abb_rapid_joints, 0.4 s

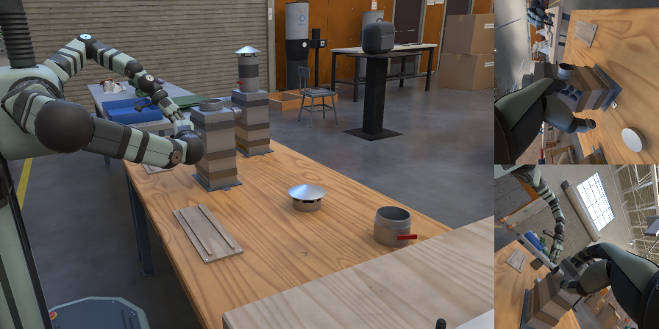R joints 116 81 37 114 -17 -48 -103, 410 -188 225, 17 76 -62, 11 61 78, 36, tips 13 15 104, 20 64 106, 6 64 105, -8 34 55. L joints 129 53 40 120 18 -4 -118, 494 156 177, 46 2 -89, -10 99 -4, 50, tips 13 -8 105, 20 -71 106, 5 -71 106, -9 -34 55. Torso joints 676. Base. Camera 167 -1201 521, 38 86 -34, 91 -42 -4
T_ROB_R: MoveAbsJ [115.8,81.1,37.1,113.6,-16.7,-48.2,-103.4], vmax, fine, tool0;
T_ROB_R: g_MoveTo 36.3;
T_ROB_R: Set_thumb [12.7,15.1,104.4];
T_ROB_R: Set_index [19.6,64.1,105.7];
T_ROB_R: Set_middle [5.8,63.9,105.3];
T_ROB_R: Set_ring [-8.2,33.8,55.0];
T_ROB_L: MoveAbsJ [129.4,53.1,39.8,119.6,17.9,-4.0,-117.6], vmax, fine, tool0;
T_ROB_L: g_MoveTo 50.4;
T_ROB_L: Set_thumb [12.6,-8.1,104.8];
T_ROB_L: Set_index [20.4,-71.1,105.6];
T_ROB_L: Set_middle [5.2,-71.0,105.8];
T_ROB_L: Set_ring [-8.7,-34.1,55.2];
Set_torso [676.5];
Set_base [0.0,0.0,0.0];

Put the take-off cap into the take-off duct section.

T_ROB_R: MoveAbsJ [115.7,81.2,37.0,113.7,-16.7,-48.2,-103.6], vmax, fine, tool0;
T_ROB_R: Set_thumb [12.7,14.9,104.4];
T_ROB_R: Set_index [19.5,64.6,105.7];
T_ROB_R: Set_middle [5.8,64.0,105.3];
T_ROB_R: Set_ring [-8.2,33.7,54.2];
T_ROB_L: MoveAbsJ [115.0,46.6,40.1,98.1,14.1,-15.2,-117.7], vmax, fine, tool0;
T_ROB_L: g_MoveTo 67.7;
T_ROB_L: Set_thumb [12.6,1.2,104.7];
T_ROB_L: Set_index [20.4,-80.1,105.5];
T_ROB_L: Set_middle [5.2,-78.7,105.8];
T_ROB_L: Set_ring [-8.7,-34.1,55.3];
Set_base [0.0,-0.1,0.0];
